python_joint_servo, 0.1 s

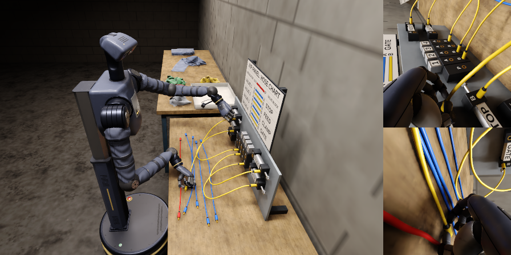R joints 2 13 -49 97 -44 -101 44, 368 -193 1, -14 -66 -74, 97 -23 2, 7, tips 16 31 107, 18 63 108, 6 44 74, -10 40 66, -22 39 59. L joints 54 36 -50 83 69 -52 -75, 685 163 245, 69 9 -72, -2 99 11, 0, tips 19 -36 106, 19 -56 108, 7 -45 63, -10 -42 56, -22 -42 51. Torso joints 784. Base. Camera 320 -1067 989, 7 84 -54, 100 -7 1
right.servo_j([0.028, 0.226, -0.862, 1.696, -0.768, -1.757, 0.764])
right.gripper.move(0.007)
right.move_thumb(0.016, 0.031, 0.107)
right.move_index(0.018, 0.063, 0.108)
right.move_middle(0.006, 0.044, 0.074)
right.move_ring(-0.010, 0.040, 0.066)
right.move_little(-0.022, 0.039, 0.059)
left.servo_j([0.945, 0.627, -0.879, 1.449, 1.196, -0.901, -1.308])
left.gripper.move(0.000)
left.move_thumb(0.019, -0.036, 0.106)
left.move_index(0.019, -0.056, 0.108)
left.move_middle(0.007, -0.045, 0.063)
left.move_ring(-0.010, -0.042, 0.056)
left.move_little(-0.022, -0.042, 0.051)
torso.move(0.784)
base.move(0.000, 0.000, 0.000)

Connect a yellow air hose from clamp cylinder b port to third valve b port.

right.servo_j([0.035, 0.220, -0.861, 1.672, -0.755, -1.749, 0.761])
right.gripper.move(0.003)
right.move_thumb(0.018, 0.032, 0.107)
right.move_index(0.019, 0.057, 0.108)
right.move_ring(-0.010, 0.040, 0.065)
right.move_little(-0.021, 0.039, 0.059)
left.servo_j([0.960, 0.604, -0.877, 1.387, 1.214, -0.893, -1.349])
left.move_thumb(0.021, -0.059, 0.091)
left.move_index(0.024, -0.034, 0.091)
left.move_middle(0.007, -0.044, 0.063)
left.move_ring(-0.011, -0.042, 0.056)
